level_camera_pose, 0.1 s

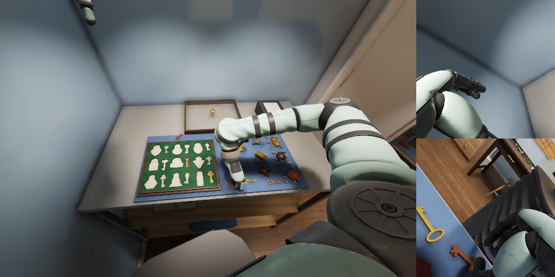R 112 525 241, 0 100 0, 28 0 -96, 10, tips 14 23 90, 14 55 92, 5 36 62. L -194 49 320, -18 98 7, 47 15 -87, 81, tips 13 10 103, 18 -89 104, 3 -90 105. Base. Head -22 45. Camera 564, 2 75 66, 100 -3 0
R528631310500600500528500404010t500500500i500500500m500500500 L452512330482598507547515413081t500500500i500500500m500500500 B500500500 E500500

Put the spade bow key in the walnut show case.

R528636310500600500528500404006t500502500i501495500
